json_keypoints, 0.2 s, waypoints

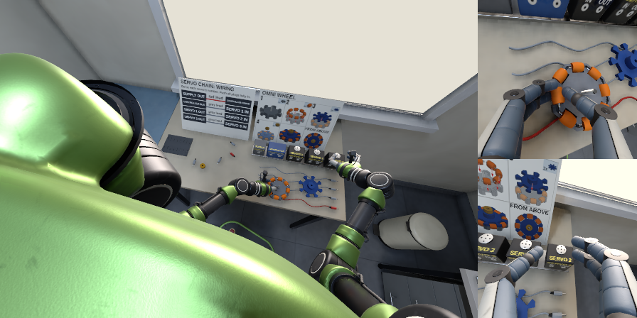R 658 -177 197, 82 21 -53, 41 -87 28, 43, tips 0 -30 145, 12 29 147, -12 29 147. L 424 55 37, 62 -13 -78, 5 -98 20, 9, tips 0 15 145, 12 -7 144, -12 -15 147. Base. Camera 86 32 939, 38 23 -90, 52 -85 0
{"right": {"points": [559.4, -202.8, 261.0, 644.7, -150.0, 188.1, 670.5, -204.1, 205.8], "thumb": [0.0, -30.2, 145.0], "index": [11.5, 29.4, 147.1], "middle": [-11.5, 29.4, 147.1]}, "left": {"points": [350.1, 71.3, 130.3, 424.8, 41.3, 40.2, 423.4, 69.6, 34.3], "thumb": [0.0, 15.1, 145.1], "index": [11.5, -7.3, 144.3], "middle": [-11.5, -14.7, 146.7]}, "base": [0.0, 0.0, 0.000]}

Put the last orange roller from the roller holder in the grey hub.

{"right": {"points": [559.3, -201.7, 261.2, 644.6, -149.0, 188.2, 670.4, -203.0, 206.0], "thumb": [0.0, -30.5, 145.5], "index": [11.5, 29.3, 147.1], "middle": [-11.5, 29.3, 147.1]}, "left": {"points": [337.5, 68.1, 114.5, 421.1, 45.0, 31.0, 420.6, 64.7, 27.4], "thumb": [0.0, 8.1, 142.9], "index": [11.5, -7.8, 144.4], "middle": [-11.5, -2.6, 142.0]}, "base": [0.4, 0.2, 0.000]}
